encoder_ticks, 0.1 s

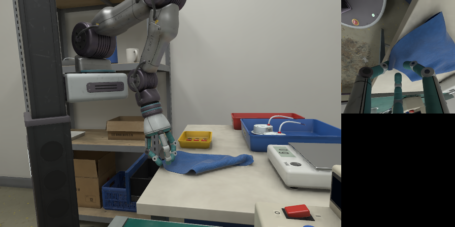R joints 69 67 143 -48 -21, 159 -253 773, 12 -29 -95, 65 -70 30, 24, tips 0 -20 123, 16 9 122, -15 9 122. Torso joints 666. Camera -153 -757 987, 54 83 -14, 83 -55 -3
2828,2814,3671,1496,1812,24,0,-20,123,16,9,122,-15,9,122,666

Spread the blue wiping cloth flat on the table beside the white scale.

2825,2810,3665,1523,1760,29,0,-21,124,19,11,123,-19,11,123,666
